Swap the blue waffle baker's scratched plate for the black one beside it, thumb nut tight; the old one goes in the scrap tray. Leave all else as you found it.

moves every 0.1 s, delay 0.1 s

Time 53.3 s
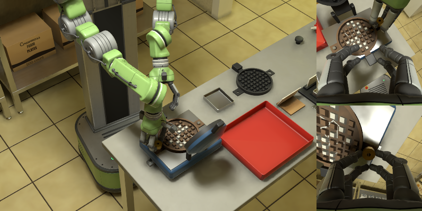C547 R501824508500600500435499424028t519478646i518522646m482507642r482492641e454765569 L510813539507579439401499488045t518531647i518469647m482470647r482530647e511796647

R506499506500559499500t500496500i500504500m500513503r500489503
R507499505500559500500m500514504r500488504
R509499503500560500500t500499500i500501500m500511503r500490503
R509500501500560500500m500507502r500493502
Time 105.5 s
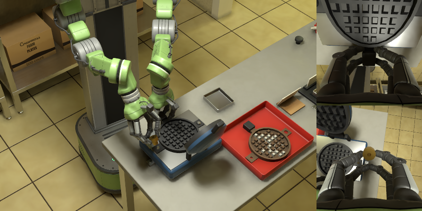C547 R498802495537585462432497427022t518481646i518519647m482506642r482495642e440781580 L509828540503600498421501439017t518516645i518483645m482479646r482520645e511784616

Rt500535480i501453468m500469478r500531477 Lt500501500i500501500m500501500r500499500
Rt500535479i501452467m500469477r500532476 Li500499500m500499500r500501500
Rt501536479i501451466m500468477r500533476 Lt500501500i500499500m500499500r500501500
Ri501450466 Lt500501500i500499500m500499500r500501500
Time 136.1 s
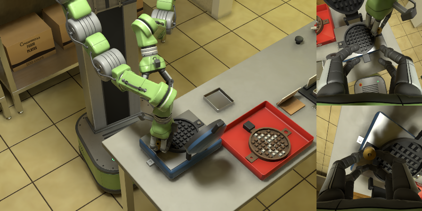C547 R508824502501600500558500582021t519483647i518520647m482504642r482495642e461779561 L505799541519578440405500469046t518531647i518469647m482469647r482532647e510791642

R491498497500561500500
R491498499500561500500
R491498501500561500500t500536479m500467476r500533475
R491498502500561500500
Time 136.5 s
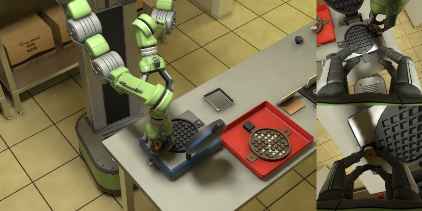C547 R505824500500600499600500509021t519483647i518520647m482504642r482495642e459782560 L505799541519578440405500469046t518531647i518469647m482469647r482532647e510791642

R491498504500561500500
R492498506500561500500i501452468m500468476r500533476
R493498507500561499500
R495498508500561499500
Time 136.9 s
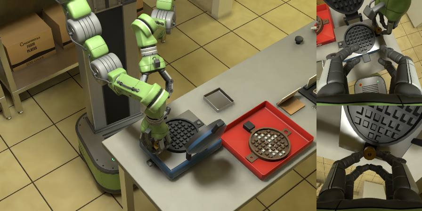C547 R502824502500600499579500438021t519483647i518520647m482504642r482495642e458784561 L505799541519578440405500469046t518531647i518469647m482469647r482532647e510791642

R497498509501561500500
R498498509501559500500
R500498508500550500500t499535480i501453468m500468477r500532476
R501497506500538500500
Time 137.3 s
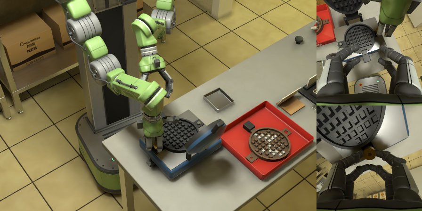C547 R500824505500600500496500400021t519483647i518520647m482504642r482495642e457787564 L505799541519578440405500469046t518531647i518469647m482469647r482532647e510791642

R500497504500522500500
hold
hold
hold
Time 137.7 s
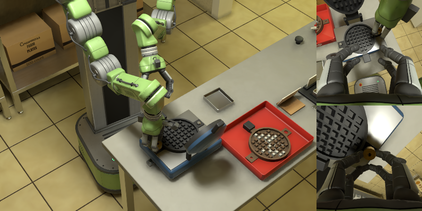C547 R500824507500600500470500405021t517483647i518520647m482504642r482495642e457788564 L506799541519578440405500469046t518531647i518469647m482469647r482532647e510791642

R499498500499498499500t501519492i501473488m500482490r500518490
R499498499499494499500t500499500i500499500m500499500r500501500
R499498498500482500500i500501500m500501500r500499500
R499498495500468500500t499499500i500501500m500501500r500499500
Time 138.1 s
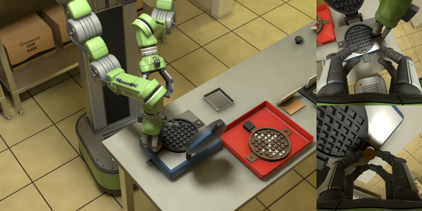C547 R500824506500600500480500402025t518480647i518521647m482506643r482493643e457787564 L505799541519578440405500469046t518531647i518469647m482469647r482532647e510791642

R500499494500453500500t500499499i500502499m500501499r500499499
R501499493500444500500t500499499i500502499m500502499r500498499
R502499492500439500500t500495499i500506500m500512502r500489502
R504499493500438500500t501495499i500505500m500514503r500487503
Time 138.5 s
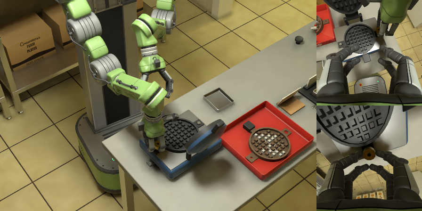C547 R501823503500600500552500415030t518478647i518524647m482509642r482490643e457785562 L505799541519578440405500469046t518531647i518469647m482469647r482532647e510791642

R506499495500438500500t501497500i500502500m500514503r500487503
R508499497500438500500t501500500i500499500m500509502r500492502
R509499498499438500500
R509499500499438499500i500498500m500503501r500498501
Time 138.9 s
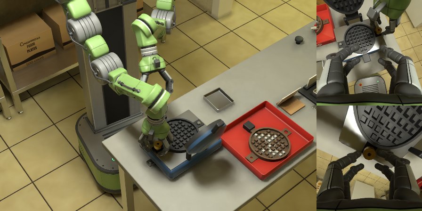C547 R503823501500600500597500475035t519475646i518526647m482522646r482478646e459782560 L505799541519578440405500469046t518531647i518469647m482469647r482532647e510791642

R509499503500438500500
R509499505500438500500r500499500
R508499506500438500500r500499500
R506499507500438500500
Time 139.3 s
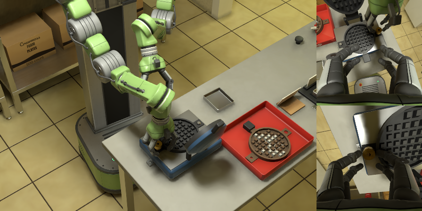C547 R508823502500600500574500567034t519475646i518524647m482524646r482476646e461779560 L505799541519578440405500469046t518531647i518469647m482469647r482532647e510791642

R504498509500438500500
R502499510500438500500
R501499510499438500500
R499499510499440500500
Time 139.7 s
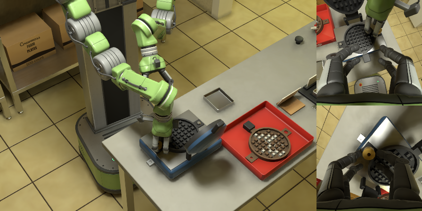C547 R509823505500600500496500600034t519475646i518524647m482524646r482476646e461778563 L505799541519578440405500469046t518531647i518469647m482469647r482532647e510791642

R498499509500449500500
R497499506500461500500
R498500503500478500500
hold
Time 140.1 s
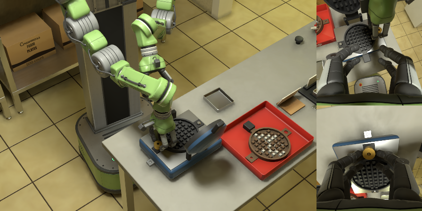C547 R508823508500600500443500582034t519475646i518524647m482524646r482476646e459777565 L505799541519578440405500469046t518531647i518469647m482469647r482532647e510791642

R499499501500499500500
hold
hold
R500499501500502500500t500502500i500497500m500498500r500502500
R500499500500506500500t500508500i500492500m500492500r500508500
